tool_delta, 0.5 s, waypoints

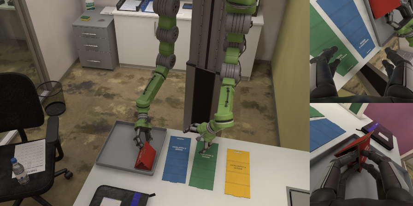R -94 1189 1052, 0 40 -92, -88 -44 -19, 0, tips 19 -8 146, 18 6 146, -18 5 146, -18 -10 147. L 178 1099 1006, -41 85 32, -58 -51 64, 114, tips 18 65 147, 18 -65 147, -18 -65 147, -18 65 147. Base. Camera 1250, -2 64 76, 100 2 0

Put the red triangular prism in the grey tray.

R491487503500499501500t500508497i501491497m501496498r500509496 L501500499499500500512t500509500i500491500m500491499r500509499
